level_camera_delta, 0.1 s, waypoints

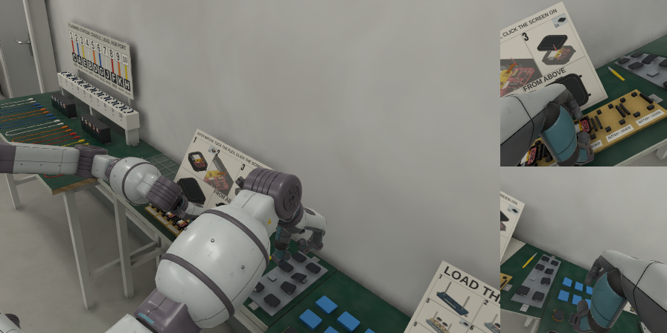R 151 590 655, -1 100 1, 84 1 55, 22, tips 24 29 133, 25 87 135, 8 55 93. L -82 847 982, 13 99 -10, -72 2 -70, 17, tips 24 -32 133, 26 -83 135, 9 -56 78. Base. Camera 868, 4 49 87, 100 -8 0

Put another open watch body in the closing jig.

R500500500499500499501t500500500i500500500m500500501 L499506499500500500485t500493498i501508497m500500500 B500500500
